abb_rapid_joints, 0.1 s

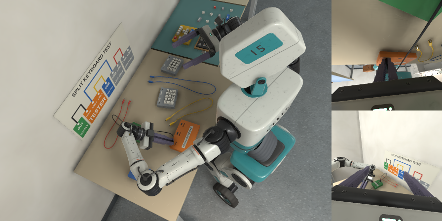R joints 70 16 -30 128 -116 77 28, 397 78 1204, 41 89 -20, 91 -42 -5, 128. L joints 64 78 -75 97 -52 103 65, 273 321 845, -55 -54 -64, 70 -71 0, 9. Torso joints 273. Base. Camera -163 544 2017, 43 -25 -87, -69 -71 -14
T_ROB_R: MoveAbsJ [69.8,15.6,-29.7,127.8,-115.8,76.7,28.5], vmax, fine, tool0;
T_ROB_R: g_MoveTo 128.0;
T_ROB_L: MoveAbsJ [63.7,77.5,-74.9,97.1,-51.8,102.9,65.2], vmax, fine, tool0;
T_ROB_L: g_MoveTo 8.6;
Set_torso [272.8];
Set_base [0.0,0.0,0.0];

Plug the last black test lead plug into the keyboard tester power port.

T_ROB_R: MoveAbsJ [70.0,15.4,-30.0,127.4,-115.9,76.7,28.4], vmax, fine, tool0;
T_ROB_L: MoveAbsJ [63.0,77.3,-75.5,97.4,-53.8,101.3,64.8], vmax, fine, tool0;
T_ROB_L: g_MoveTo 0.0;
Set_torso [271.9];
